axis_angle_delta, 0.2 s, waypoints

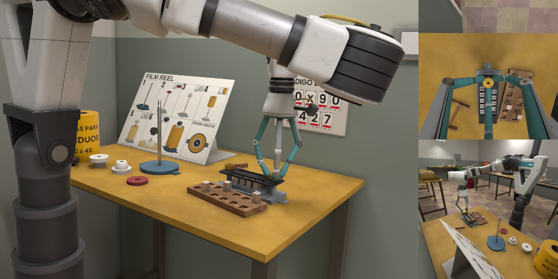R 468 -245 866, -1 -1 -100, -90 44 0, 21, tips 0 -16 199, 14 9 199, -15 10 199. Base. Camera -329 -737 1162, 73 65 -23, 67 -74 3

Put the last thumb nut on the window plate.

position: -0.1 0.0 0.0; rotation: -0.01 0.00 -1.00 38.0; gripper: 0.6; thumb: 0.0 0.7 -0.2; index: -1.4 -0.5 -0.4; middle: 1.4 -0.9 -0.5
base: 0.0 0.0 0.0
